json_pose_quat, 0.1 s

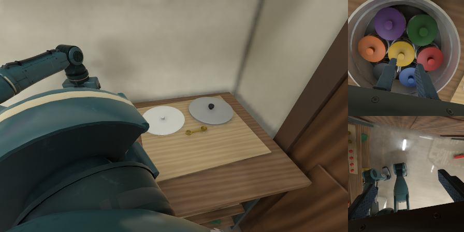R 338 -239 251, 0 0 -100, 1 -100 0, 110. L 87 683 99, -1 0 -100, 91 -41 -1, 34. Base. Head 55 40. Camera 77 70 484, 43 63 -65, 82 -57 0
{"right": {"position": [0.338, -0.239, 0.251], "rotation": [0.002, 1.000, 0.004, 0.000], "gripper": 0.110}, "left": {"position": [0.087, 0.683, 0.099], "rotation": [0.002, -0.838, -0.545, 0.005], "gripper": 0.034}, "base": [0.000, 0.000, 0.000], "head": [0.967, 0.704]}

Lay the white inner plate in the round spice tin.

{"left": {"position": [0.128, 0.660, 0.105], "rotation": [0.002, -0.837, -0.548, 0.006]}}
